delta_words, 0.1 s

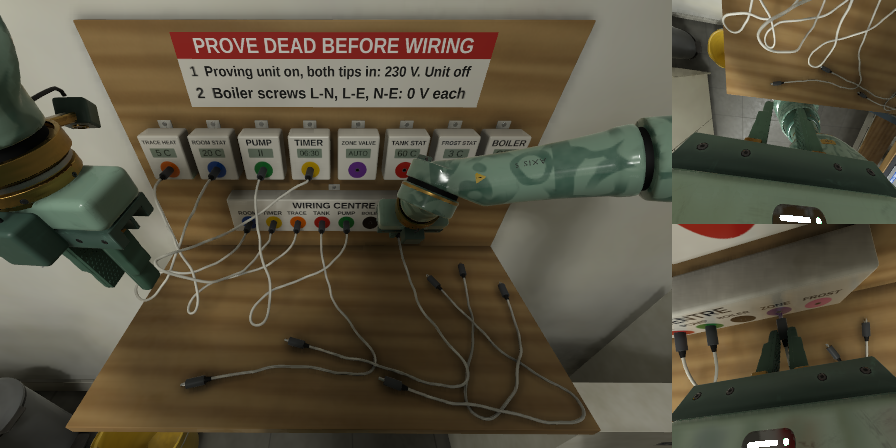R 127 378 441, -1 84 55, 100 0 1, 12. L -214 225 196, 3 99 13, 100 -2 -9, 30. Base. Head 0 39. Camera 592, 0 63 78, 100 0 0

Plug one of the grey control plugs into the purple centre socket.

R away 11 tipaway 0 close 12 L right 0 B500500500 E501500
